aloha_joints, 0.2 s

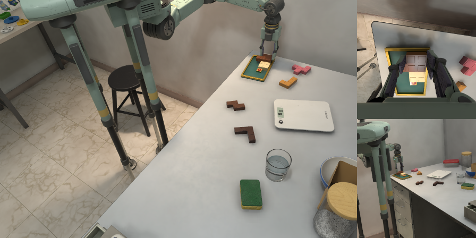R joints -34 93 93 98 -93 -87 77, 731 -135 46, 0 0 -100, 63 -78 0, 49. Torso joints 618. Base. Camera -55 -1129 872, 18 68 -71, 92 -37 -12
[-0.599, 1.618, 1.622, 1.719, -1.615, -1.512, 1.343, 0.41, 0.618, 0.000, 0.000, 0.000]

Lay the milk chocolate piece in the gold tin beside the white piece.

[-0.595, 1.607, 1.631, 1.716, -1.603, -1.504, 1.342, 0.37, 0.618, 0.000, 0.000, 0.000]
